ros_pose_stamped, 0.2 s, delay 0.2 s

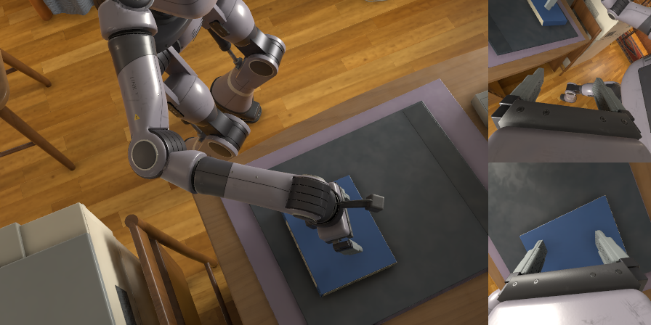R 560 -432 831, 34 22 -91, 52 -86 -1, 94. L 417 39 991, -15 -81 -57, -95 -5 31, 94. Camera 554 -752 1783, -22 35 -91, 92 39 -8
right_pose: {position: {x: 0.5597, y: -0.4321, z: 0.8310}, orientation: {x: -0.943, y: -0.261, z: -0.199, w: 0.059}}
right_gripper: {position: 0.0940}
left_pose: {position: {x: 0.4170, y: 0.0394, z: 0.9906}, orientation: {x: 0.689, y: -0.556, z: 0.223, w: 0.409}}
left_gripper: {position: 0.0940}

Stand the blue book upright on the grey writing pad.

right_pose: {position: {x: 0.5562, y: -0.4324, z: 0.8037}, orientation: {x: -0.944, y: -0.270, z: -0.182, w: 0.056}}
left_pose: {position: {x: 0.4170, y: 0.0394, z: 0.9905}, orientation: {x: 0.689, y: -0.556, z: 0.223, w: 0.409}}
